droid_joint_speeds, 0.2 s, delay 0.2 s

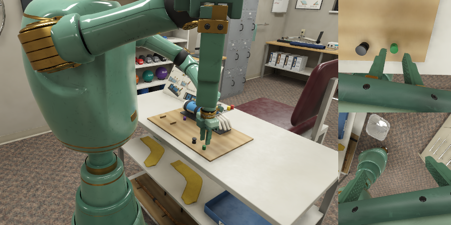R joints 109 -15 68 91 9 153 34, 397 -437 535, 0 0 -100, 0 -100 0, 110. L joints 60 40 -92 95 85 -83 121, 409 203 61, 0 0 -100, 60 -80 0, 31. Torso joints 441. Base. Camera 397 -725 620, -15 89 -42, 98 18 3

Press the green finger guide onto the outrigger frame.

[0.00, 0.00, 0.00, 0.00, 0.00, 0.00, 0.00, 0.00, -0.12, -0.08, -0.01, -0.18, -0.17, 0.15, -0.08, 0.72, 0.000, 0.000, 0.000, 0.00]
